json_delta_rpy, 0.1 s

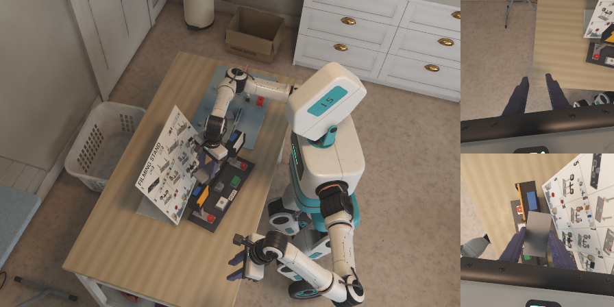R 482 -29 250, 15 12 -98, 63 -78 0, 49. L 429 428 381, 43 -8 -90, -20 -98 -1, 39. Base. Camera 507 923 1780, -7 -56 -83, -100 10 2

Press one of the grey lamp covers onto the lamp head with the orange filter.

{"right": {"position": {"x": 10.0, "y": 20.8, "z": -0.4}, "rotation": {"roll": 0.0, "pitch": -0.1, "yaw": 4.7}, "grip": 0.31}}
